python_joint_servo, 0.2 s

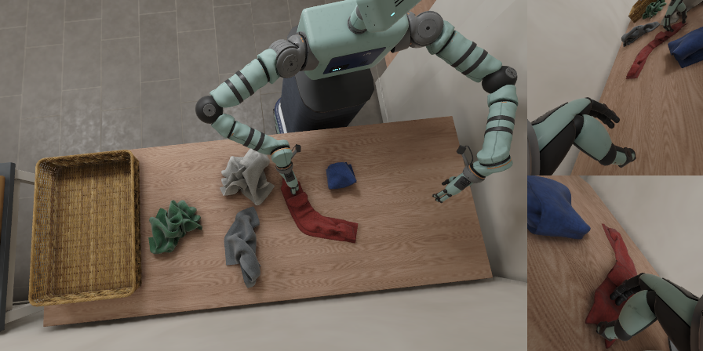R joints 46 84 -63 127 46 -56 84, 447 -280 14, 2 1 -100, 98 17 3, 39, tips 12 14 104, 18 65 105, 3 65 105. L joints 72 63 -52 83 114 -70 0, 608 226 151, 0 0 -100, -64 77 0, 46, tips 13 -10 105, 18 -69 106, 3 -69 106. Torso joints 211. Base. Camera 620 -420 1186, -19 3 -98, 22 98 -1
right.servo_j([0.801, 1.461, -1.097, 2.219, 0.809, -0.975, 1.462])
right.gripper.move(0.039)
right.move_thumb(0.012, 0.014, 0.104)
right.move_index(0.018, 0.065, 0.105)
right.move_middle(0.003, 0.065, 0.105)
left.servo_j([1.261, 1.098, -0.916, 1.447, 1.993, -1.225, 0.005])
left.gripper.move(0.046)
left.move_thumb(0.013, -0.010, 0.105)
left.move_index(0.018, -0.069, 0.106)
left.move_middle(0.003, -0.069, 0.106)
torso.move(0.211)
base.move(0.000, 0.000, 0.000)

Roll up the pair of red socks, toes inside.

right.servo_j([0.795, 1.453, -1.099, 2.212, 0.798, -0.973, 1.464])
right.move_thumb(0.012, 0.013, 0.104)
left.servo_j([1.262, 1.098, -0.916, 1.446, 1.993, -1.226, 0.005])
left.move_thumb(0.013, -0.010, 0.104)
left.move_middle(0.003, -0.069, 0.105)
